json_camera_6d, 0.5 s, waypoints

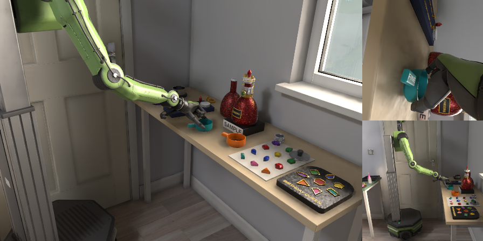R 106 11 1417, 73 68 9, 25 -38 89, 49, tips 15 5 125, 15 94 127, 6 45 63, -10 42 56. Base. Camera 1378, 2 -91 -41
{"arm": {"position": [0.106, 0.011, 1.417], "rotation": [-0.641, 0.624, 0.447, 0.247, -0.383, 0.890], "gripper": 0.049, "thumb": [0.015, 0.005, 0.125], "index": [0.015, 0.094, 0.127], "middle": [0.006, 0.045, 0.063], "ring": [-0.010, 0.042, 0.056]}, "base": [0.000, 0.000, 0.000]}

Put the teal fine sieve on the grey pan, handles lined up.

{"arm": {"position": [0.043, -0.016, 1.378], "rotation": [-0.735, 0.437, 0.518, 0.388, -0.355, 0.851], "gripper": 0.034, "thumb": [0.015, 0.014, 0.125], "index": [0.015, 0.086, 0.128], "middle": [0.006, 0.045, 0.063], "ring": [-0.010, 0.042, 0.056]}, "base": [0.000, 0.000, 0.000]}
